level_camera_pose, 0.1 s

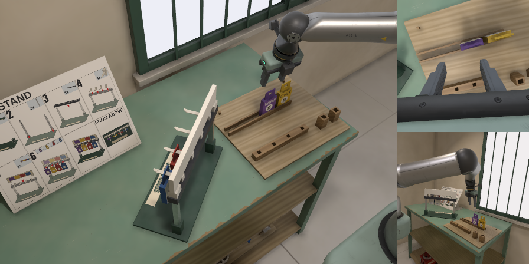R 224 785 872, -8 97 21, 92 -1 38, 52. Camera 980, 0 76 65, 100 0 0
R556696468492597521592499538052

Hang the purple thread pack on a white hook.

R560703473489597520586499552052
